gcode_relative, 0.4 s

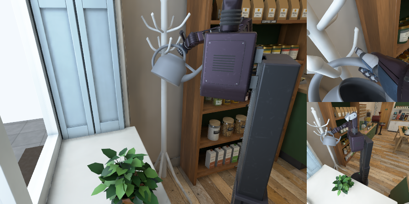R 423 -481 507, 84 0 -55, -3 -100 -5, 0, tips 55 80 67, 17 32 57, 5 33 54, -8 31 50, -18 32 51. Camera -22 705 657, 43 -82 -37, -89 -45 -2

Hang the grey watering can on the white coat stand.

G91 G1 X17.5 Y-5.3 Z-18.6 A0.2 B-5.6 C1.5 S0.0
M100 (index) -1.4 -0.7 -1.0
M100 (middle) -0.7 1.2 -0.1
M100 (ring) 0.2 0.6 -2.1
